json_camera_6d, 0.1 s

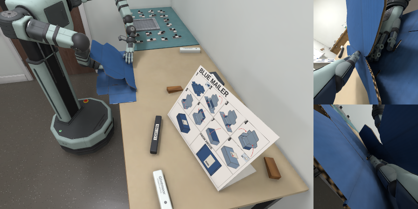R -299 -219 1301, 39 59 70, 90 -41 -16, 25, tips 46 87 63, 23 120 81, 3 129 85, -15 121 82. L -191 -309 1313, -1 82 57, -1 -57 82, 23, tips 44 -90 61, 22 -120 81, 3 -129 85, -15 -122 82. Base. Camera 1511, 1 -70 -71
{"right": {"position": [-0.299, -0.219, 1.301], "rotation": [-0.193, -0.695, 0.693, 0.899, -0.408, -0.158], "gripper": 0.025, "thumb": [0.046, 0.087, 0.063], "index": [0.023, 0.120, 0.081], "middle": [0.003, 0.129, 0.085], "ring": [-0.015, 0.121, 0.082]}, "left": {"position": [-0.191, -0.309, 1.313], "rotation": [-1.000, -0.007, -0.014, -0.007, -0.573, 0.820], "gripper": 0.023, "thumb": [0.044, -0.090, 0.061], "index": [0.022, -0.120, 0.081], "middle": [0.003, -0.129, 0.085], "ring": [-0.015, -0.122, 0.082]}, "base": [0.000, 0.000, 0.000]}

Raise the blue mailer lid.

{"right": {"position": [-0.302, -0.213, 1.305], "rotation": [-0.201, -0.694, 0.691, 0.911, -0.391, -0.128], "gripper": 0.010, "thumb": [0.046, 0.087, 0.062], "index": [0.023, 0.116, 0.086], "middle": [0.004, 0.121, 0.094], "ring": [-0.015, 0.116, 0.088]}, "left": {"position": [-0.198, -0.301, 1.320], "rotation": [-1.000, -0.008, -0.001, 0.004, -0.582, 0.813], "gripper": 0.027, "thumb": [0.050, -0.086, 0.063], "index": [0.022, -0.120, 0.081], "middle": [0.003, -0.129, 0.085], "ring": [-0.015, -0.123, 0.081]}, "base": [0.000, 0.000, 0.000]}
